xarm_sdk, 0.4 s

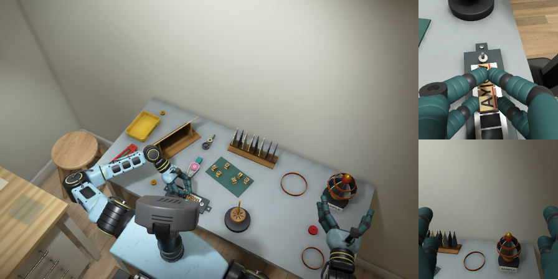R 369 -389 459, 98 19 -9, 18 -98 -7, 112, tips 19 -66 131, 19 66 131, -19 66 131, -19 -66 131. L 376 170 72, -9 -73 -68, -99 12 -1, 0, tips 19 6 130, 19 -7 130, -19 -16 131, -19 17 131. Base. Camera -180 -255 1366, 52 29 -80, 47 -88 -1
right.set_servo_cartesian([369.1, -388.8, 458.5, -141.5, -83.5, -27.8])
right.set_gripper_position(850)
right.move_thumb(18.6, -65.9, 131.2)
right.move_index(18.6, 65.7, 131.2)
right.move_middle(-18.6, 65.7, 131.2)
right.move_ring(-18.6, -65.7, 131.2)
left.set_servo_cartesian([376.0, 170.3, 72.0, -179.3, -47.1, -97.6])
left.set_gripper_position(0)
left.move_thumb(18.6, 5.8, 130.2)
left.move_index(18.6, -7.4, 130.3)
left.move_middle(-18.6, -16.2, 131.4)
left.move_ring(-18.6, 16.6, 131.0)
base.move(0.0, 0.0, 0.0)

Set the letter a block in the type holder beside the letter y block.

right.set_servo_cartesian([369.0, -388.8, 458.6, -141.6, -83.5, -27.8])
left.set_servo_cartesian([374.7, 170.5, 70.5, -179.4, -47.1, -98.0])
left.set_gripper_position(3)
left.move_thumb(18.6, 4.1, 129.4)
left.move_index(18.6, -4.3, 129.2)
left.move_middle(-18.6, -10.3, 130.0)
left.move_ring(-18.6, 11.6, 129.5)
base.move(0.2, 0.2, 0.0)
